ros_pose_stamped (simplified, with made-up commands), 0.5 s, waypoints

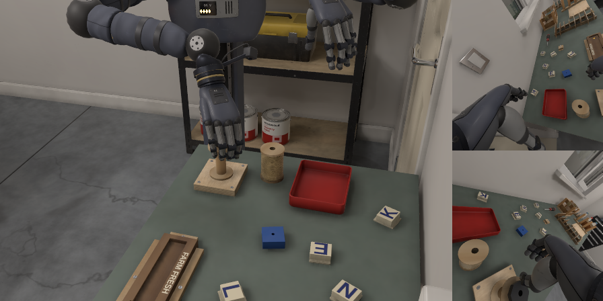R 631 22 122, 0 1 -100, 95 31 0, 36, tips 11 26 123, 21 77 125, 4 77 125, -12 78 122, -28 80 109. L 532 228 287, 0 0 -100, -95 -31 0, 96, tips 15 12 123, 21 -106 124, 4 -106 125, -13 -107 122, -28 -104 102. Base. Camera 1523 26 683, -84 -1 -54, 1 100 -4
right_pose: {position: {x: 0.6315, y: 0.0216, z: 0.1220}, orientation: {x: -0.589, y: -0.808, z: -0.002, w: 0.004}}
right_gripper: {position: 0.0361}
right_thumb: {thumb_x: 0.0115, thumb_y: 0.0258, thumb_z: 0.1233}
right_index: {index_x: 0.0207, index_y: 0.0770, index_z: 0.1254}
right_middle: {middle_x: 0.0037, middle_y: 0.0769, middle_z: 0.1247}
right_ring: {ring_x: -0.0124, ring_y: 0.0779, ring_z: 0.1218}
right_little: {little_x: -0.0279, little_y: 0.0799, little_z: 0.1092}
left_pose: {position: {x: 0.5323, y: 0.2275, z: 0.2866}, orientation: {x: 0.810, y: -0.587, z: 0.000, w: 0.002}}
left_gripper: {position: 0.0960}
left_thumb: {thumb_x: 0.0151, thumb_y: 0.0120, thumb_z: 0.1231}
left_index: {index_x: 0.0211, index_y: -0.1057, index_z: 0.1242}
left_middle: {middle_x: 0.0040, middle_y: -0.1062, middle_z: 0.1253}
left_ring: {ring_x: -0.0125, ring_y: -0.1069, ring_z: 0.1215}
left_little: {little_x: -0.0281, little_y: -0.1044, little_z: 0.1022}
base: {forward: 0.0000, left: 0.0000, turn_left: 0.000}

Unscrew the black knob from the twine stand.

right_pose: {position: {x: 0.6003, y: -0.0031, z: 0.1216}, orientation: {x: -0.716, y: -0.699, z: -0.002, w: 0.001}}
right_gripper: {position: 0.0486}
right_thumb: {thumb_x: 0.0184, thumb_y: 0.0131, thumb_z: 0.1247}
right_index: {index_x: 0.0206, index_y: 0.0769, index_z: 0.1254}
right_ring: {ring_x: -0.0123, ring_y: 0.0779, ring_z: 0.1217}
right_little: {little_x: -0.0279, little_y: 0.0801, little_z: 0.1092}
left_pose: {position: {x: 0.5310, y: 0.2280, z: 0.2871}, orientation: {x: 0.810, y: -0.587, z: 0.001, w: 0.002}}
base: {forward: -0.0001, left: 0.0000, turn_left: 0.001}
